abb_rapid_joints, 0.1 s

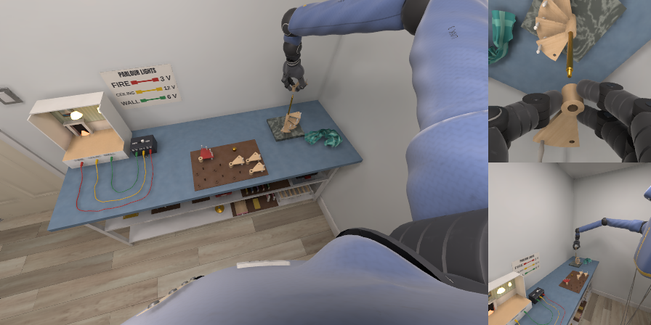R joints 101 38 -122 71 -68 -8 91, 976 -525 317, 21 -33 -92, 85 53 0, 13, tips 0 -18 176, 15 16 177, -15 18 178. Torso joints 929. Base. Head -14 54. Camera 130 -25 934, 56 -14 -82, -25 -97 0
MoveAbsJ [100.6,38.5,-122.3,70.8,-68.2,-7.6,91.3], vmax, fine, tool0;
g_MoveTo 12.6;
Set_thumb [0.0,-18.0,175.8];
Set_index [15.2,16.2,177.2];
Set_middle [-15.2,17.9,177.5];
Set_torso [928.7];
Set_base [0.0,0.0,0.0];
Set_head [-14.4,54.3];

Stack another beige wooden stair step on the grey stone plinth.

MoveAbsJ [98.9,39.5,-120.8,69.6,-67.2,-5.4,92.3], vmax, fine, tool0;
g_MoveTo 0.0;
Set_thumb [0.0,-13.6,174.0];
Set_index [15.2,13.3,176.2];
Set_middle [-15.2,13.7,176.3];
Set_base [0.1,0.0,0.0];
